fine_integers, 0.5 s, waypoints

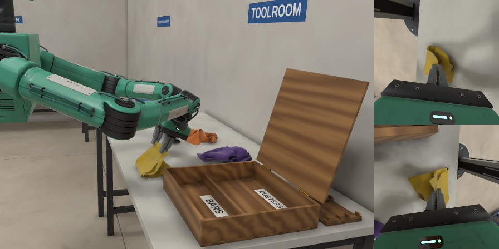R 599 -155 950, -39 14 -91, -92 -9 38, 3. L 589 -51 952, -36 -21 -91, 92 8 -38, 4. Base. Camera 309 -1423 1378, 28 93 -24, 96 -28 4
59929,-15534,94953,21292,-19956,-5755,265,58856,-5059,95247,-19505,-22142,6098,352,0,0,0

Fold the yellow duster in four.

61846,-15268,92440,20944,-19469,-6189,58,60657,-4672,92690,-19018,-21967,6699,551,-3,-1,-1
